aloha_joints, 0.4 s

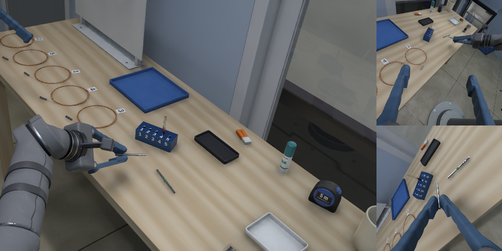R joints 51 34 -76 112 31 -71 -53, 601 -28 77, 75 33 -58, -11 -80 -59, 4. L joints 6 122 -40 136 28 19 -121, 400 311 220, 54 -62 -57, -63 -75 21, 124. Camera 367 -788 770, 38 71 -59, 92 -38 13
[0.112, 2.125, -0.705, 2.374, 0.485, 0.329, -2.110, 1.00, 0.885, 0.592, -1.322, 1.961, 0.539, -1.240, -0.918, 0.04]

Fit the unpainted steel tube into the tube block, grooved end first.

[0.112, 2.125, -0.705, 2.374, 0.485, 0.330, -2.110, 1.00, 0.909, 0.485, -1.210, 1.862, 0.784, -1.346, -0.732, 0.00]
